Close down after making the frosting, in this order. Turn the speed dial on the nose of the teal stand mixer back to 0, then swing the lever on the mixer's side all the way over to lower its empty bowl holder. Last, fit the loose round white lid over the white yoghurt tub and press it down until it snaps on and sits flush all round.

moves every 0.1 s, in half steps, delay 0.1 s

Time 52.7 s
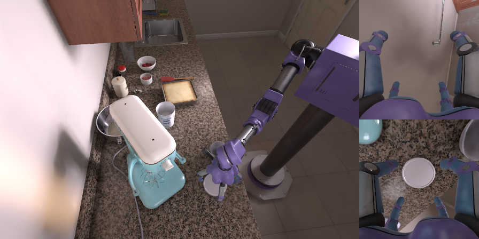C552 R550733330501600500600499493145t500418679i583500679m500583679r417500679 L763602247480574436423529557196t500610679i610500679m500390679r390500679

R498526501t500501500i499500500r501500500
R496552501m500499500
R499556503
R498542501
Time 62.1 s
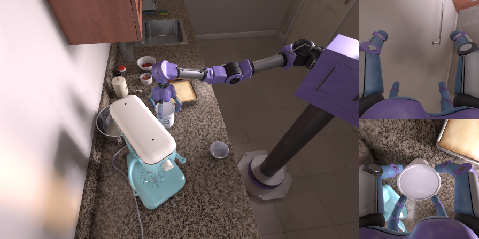C552 R481714431499600500597500476115t500431679i568500678m500566679r433499679 L763602247480574436423528557196t500610679i610500679m500390679r390500679

R500508500t500517497i475500495m501478496r524501495
Rt500525495i464500491m501466492r536500491
Ri463500491m500465491r536500491
Rr536500491
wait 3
R503512501
R503514501
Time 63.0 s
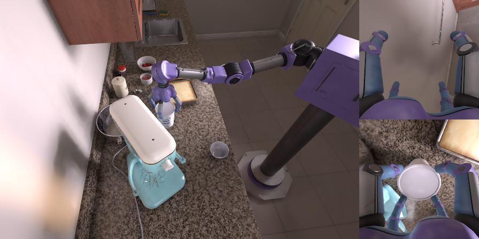C552 R481714431500600500597500476113t500432679i567500678m500565678r434500678 L763602247480574436423528557196t500610679i610500679m500390679r390500679

R500518500
R500522500
R502524499
R503526501
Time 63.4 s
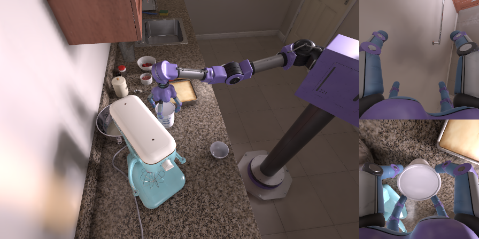C552 R481715431499600500597501476113t500432679i567500678m500565678r434500678 L763602247480574436423528557196t500610679i610500679m500390679r390500679

R503530501
R502532499
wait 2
R503524501
R503516501
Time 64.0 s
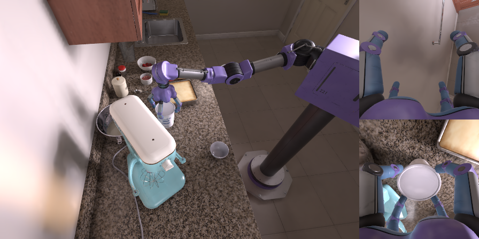C552 R481715431499600500597501476113t500432679i567500678m500565678r434499678 L764602247480574436423528557196t500610679i610500679m500390679r390500679

R500508500
R500502500
R502496499
R502490499
